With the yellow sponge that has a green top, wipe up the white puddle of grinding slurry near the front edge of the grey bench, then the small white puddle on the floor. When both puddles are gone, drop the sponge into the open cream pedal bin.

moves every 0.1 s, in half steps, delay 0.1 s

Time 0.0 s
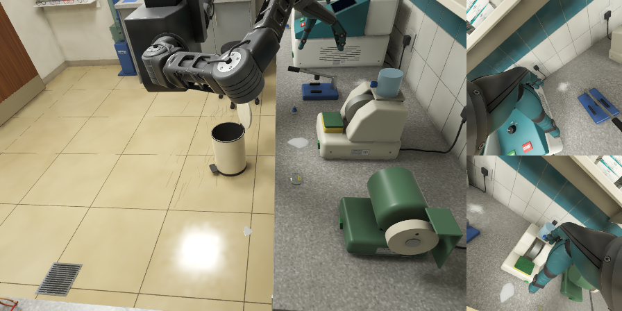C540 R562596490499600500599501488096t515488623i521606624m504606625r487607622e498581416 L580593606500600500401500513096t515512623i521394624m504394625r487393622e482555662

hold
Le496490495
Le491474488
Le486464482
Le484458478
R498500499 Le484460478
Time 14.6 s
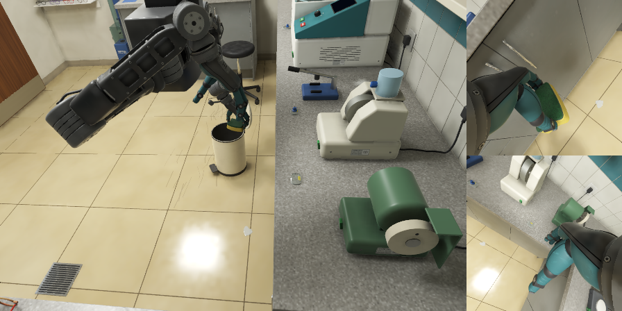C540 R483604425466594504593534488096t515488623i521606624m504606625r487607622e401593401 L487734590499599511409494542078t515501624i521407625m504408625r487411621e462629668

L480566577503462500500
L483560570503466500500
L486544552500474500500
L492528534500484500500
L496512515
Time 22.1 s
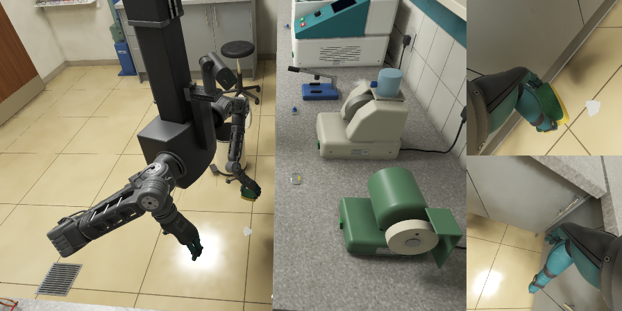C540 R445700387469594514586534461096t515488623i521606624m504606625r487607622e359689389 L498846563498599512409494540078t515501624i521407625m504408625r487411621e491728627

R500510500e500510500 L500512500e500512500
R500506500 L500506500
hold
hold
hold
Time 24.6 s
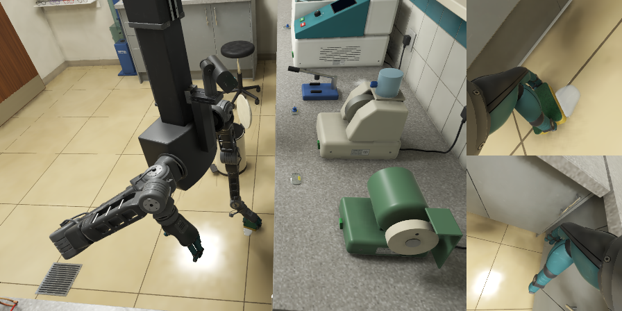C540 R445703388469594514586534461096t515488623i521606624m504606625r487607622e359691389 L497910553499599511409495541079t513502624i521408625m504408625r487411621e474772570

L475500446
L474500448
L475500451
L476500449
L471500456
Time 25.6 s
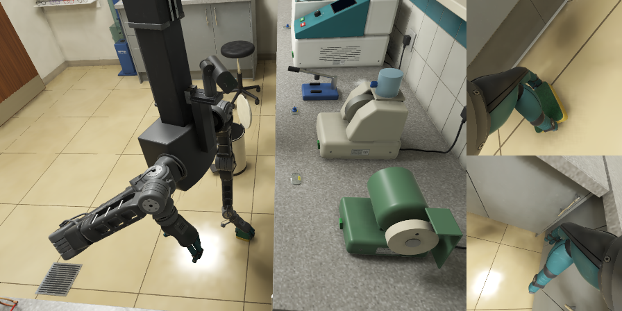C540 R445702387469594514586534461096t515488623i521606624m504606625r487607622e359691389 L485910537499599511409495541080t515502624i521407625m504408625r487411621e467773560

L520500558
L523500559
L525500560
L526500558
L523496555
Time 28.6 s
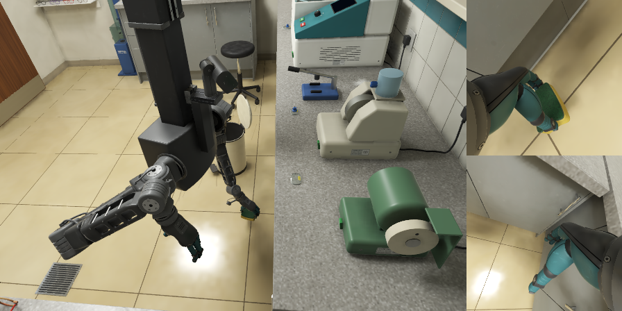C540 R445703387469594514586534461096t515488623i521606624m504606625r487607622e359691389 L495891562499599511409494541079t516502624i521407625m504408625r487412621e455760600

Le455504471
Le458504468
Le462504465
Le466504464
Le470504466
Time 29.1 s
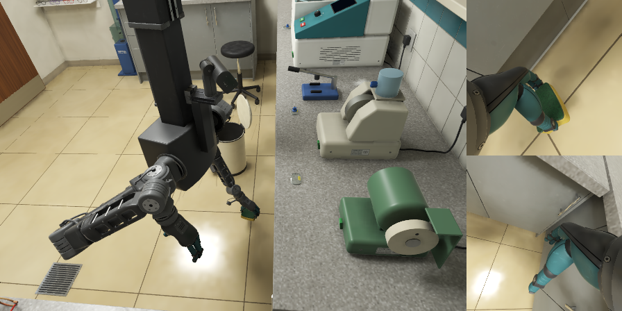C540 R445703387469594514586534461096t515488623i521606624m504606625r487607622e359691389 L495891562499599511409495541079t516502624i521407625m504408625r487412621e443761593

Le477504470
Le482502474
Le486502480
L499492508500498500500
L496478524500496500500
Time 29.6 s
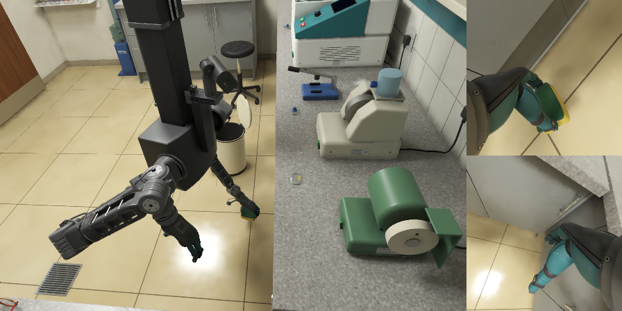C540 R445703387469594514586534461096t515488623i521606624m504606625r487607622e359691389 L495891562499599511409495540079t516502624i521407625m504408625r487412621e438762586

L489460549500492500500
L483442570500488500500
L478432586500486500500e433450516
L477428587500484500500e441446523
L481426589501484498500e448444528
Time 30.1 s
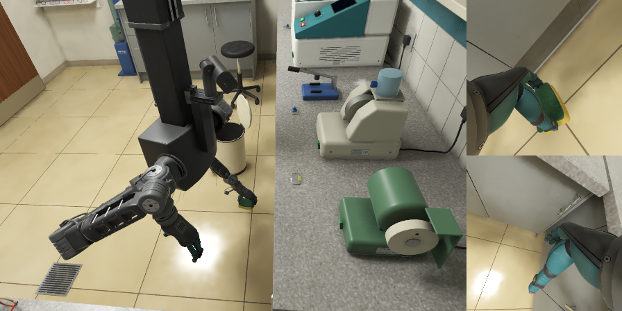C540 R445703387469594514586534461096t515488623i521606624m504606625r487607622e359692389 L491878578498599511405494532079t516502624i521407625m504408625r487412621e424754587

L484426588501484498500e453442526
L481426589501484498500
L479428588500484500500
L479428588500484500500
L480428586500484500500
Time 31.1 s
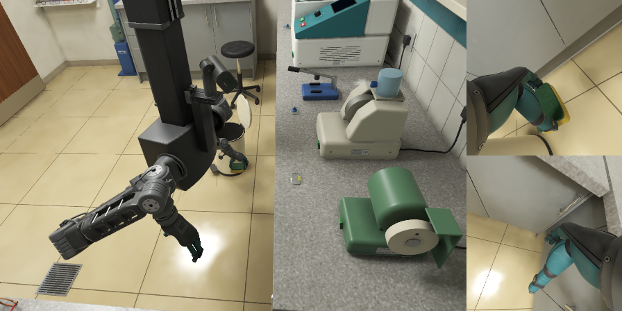C540 R445702387469594514586534461096t515488623i521606624m504606625r487607622e359691389 L481840624496599510400495504079t516502624i521407625m504408625r487412621e404729590

L480426593500484500500e490496481
L479430594500484500500e494496492
L479436594500484500500e500494506
L476446596500484500500e505494521
L476458604500484500500e511494534
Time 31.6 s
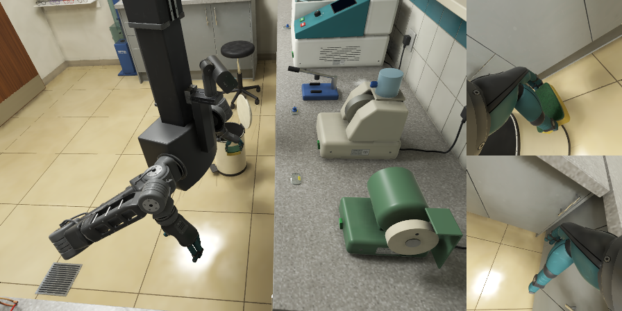C540 R445703387469594514586534461096t515488623i521606624m504606625r487607622e359691389 L476823645495599509401495491079t516502624i521407625m504408625r487412621e401728586

L475472610502484501500e522506540
L476486615503484499500e535532534
L474498614503484499500e550556526
L474506609500484500500e559554536
L474510609500484500500e561530554
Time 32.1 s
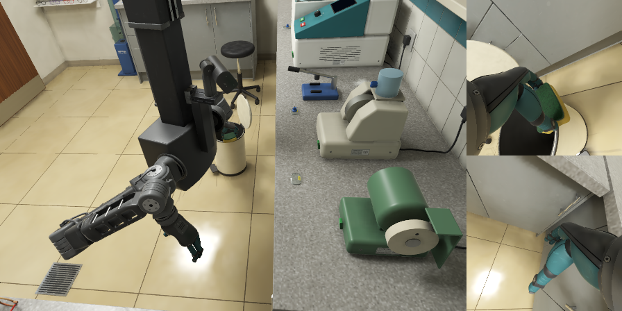C540 R445703387469594514586534461096t515488623i521606624m504606625r487607622e359692389 L469817677494599509403497475079t516502624i521407625m504408625r487412621e409733594

L472510613502484501500e562510569
L476506602501486503500e559502566
L482504579501490503500
L489504547502494501500
L493504519502496501500
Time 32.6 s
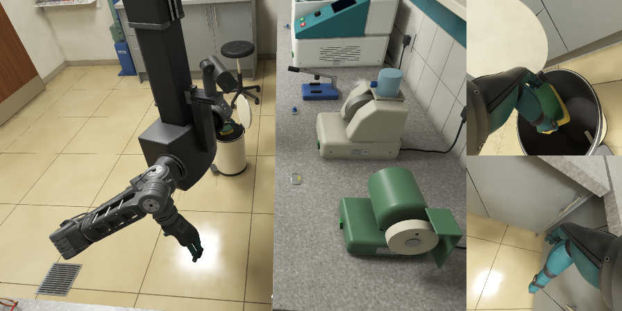C540 R445703388469594514586534461096t515488623i521606624m504606625r487607622e359692389 L463819701493600507407496464079t516502624i521407625m504408625r487412621e424737610

hold
L498500499
hold
hold
hold
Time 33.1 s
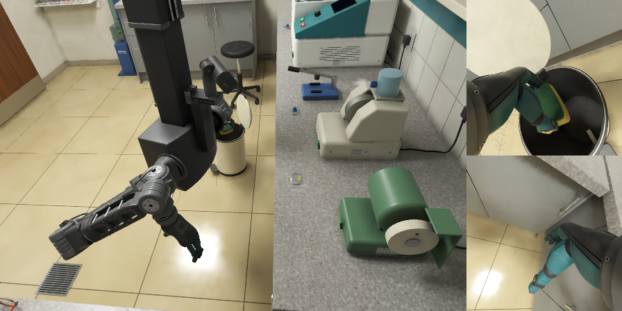C540 R445703387469594514586534461096t515488623i521606624m504606625r487607622e359692389 L463819702493599508407496463079t516502624i521407625m504408625r487412621e426737611

L500500500
hold
hold
hold
Lt499496500i500501500m500499500r500500501
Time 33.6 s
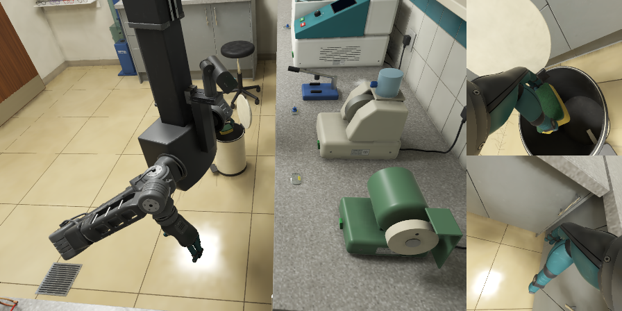C540 R445703387469594514586534461096t515488623i521606624m504606625r487607622e359692389 L463819702493599508407496463079t516502624i521407625m504408625r487412621e426737611

Lt499502501i500495501m500494501r500493501
Lt499508499i500492500m500488500r500486501
Lt500509499i500492500m500488500r500484499
Lt500508498i500491498r501488499
Lt500504499i500494498
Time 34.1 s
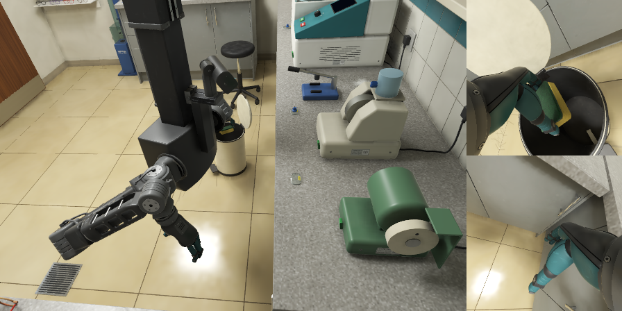C540 R445703387469594514586534461096t515488623i521606624m504606625r487607622e359692389 L463819702493599508407496463096t515510623i521398625m504396626r487396622e426737611

Lt500501500i500498499r500498500
hold
Lr500501500
hold
L501496490
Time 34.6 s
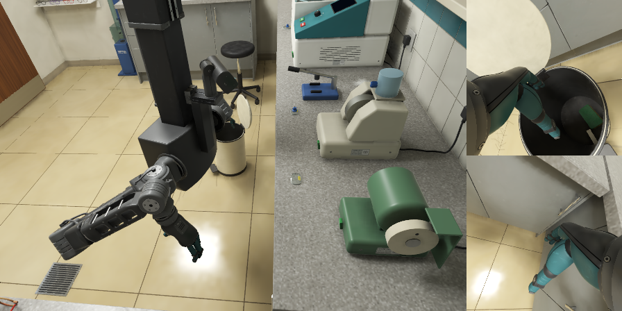C540 R445703387469594514586534461096t515488623i521606624m504606625r487607622e359692389 L463819702493599508407496463096t515513623i521399626m504394625r488393622e426737611

L508490473
L512482449
L520474426e441492445
L522470414e443496435
L524470415e450496438
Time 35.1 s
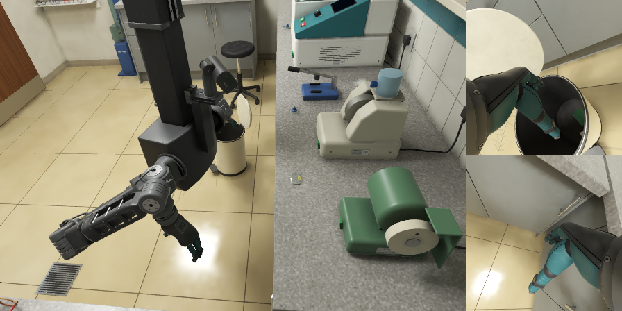C540 R445703387469594514586534461096t515488623i521606624m504606625r487607622e359692389 L466814691493599508407496463096t515513623i521399626m504394625r488393622e417736604

L522474427e459492449
L518478445e469484468
L510486467e479482486
hold
hold
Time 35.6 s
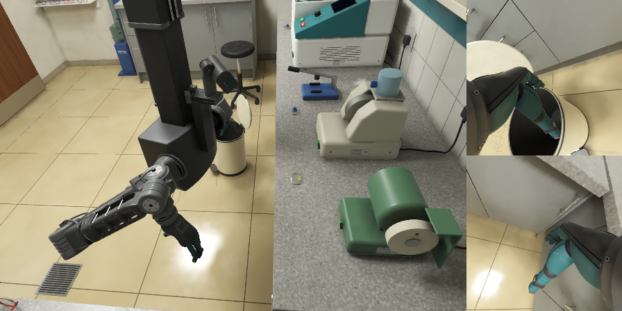C540 R445702387469594514586534461096t515488623i521606624m504606625r487607622e359691389 L470809676493599508407496463096t515513623i521399626m504394625r488393622e407733592

L500500500
hold
hold
hold
hold
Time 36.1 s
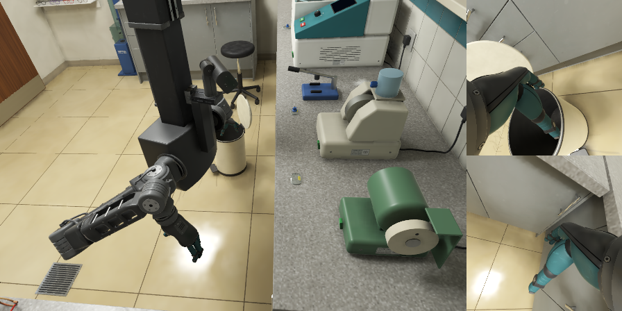C540 R445703387469594514586534461096t515488623i521606624m504606625r487607622e359692389 L470809676493599508407496463096t515513623i521399626m504394625r488393622e407733592

hold
hold
hold
hold
hold
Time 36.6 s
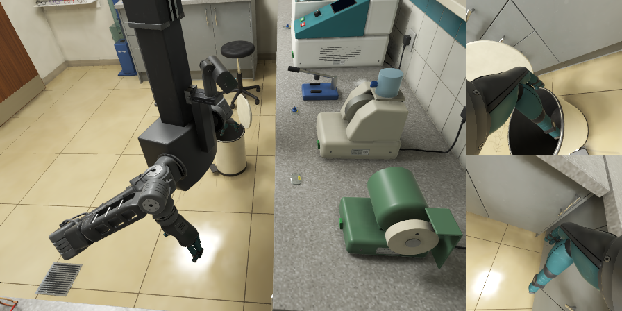C540 R445703387469594514586534461096t515488623i521606624m504606625r487607622e359692389 L470809676493599508407496463096t515513623i521399626m504394625r488393622e407733592

hold
hold
hold
hold
hold
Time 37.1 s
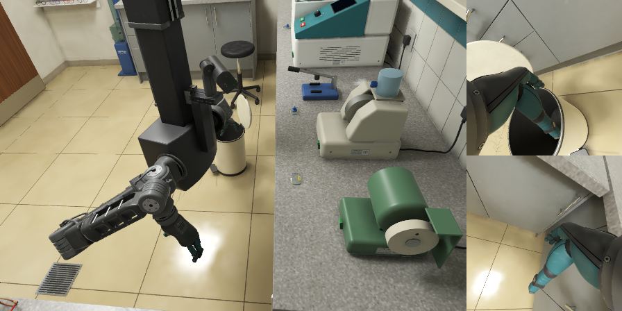C540 R445703387469594514586534461096t515488623i521606624m504606625r487607622e359692389 L470809676493599508407496463096t515513623i521399626m504394625r488393622e407733592

done
